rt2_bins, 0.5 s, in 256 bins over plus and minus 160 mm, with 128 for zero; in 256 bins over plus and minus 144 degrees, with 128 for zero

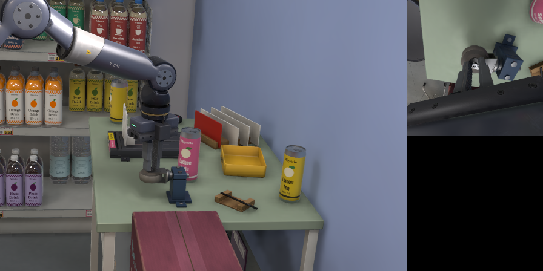R 641 -43 90, -1 0 -100, 99 13 -1, 15. Base. Camera -78 -1360 712, 51 79 -34, 85 -52 8

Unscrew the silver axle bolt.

0 128 128 128 128 128 75 221 128 128 128
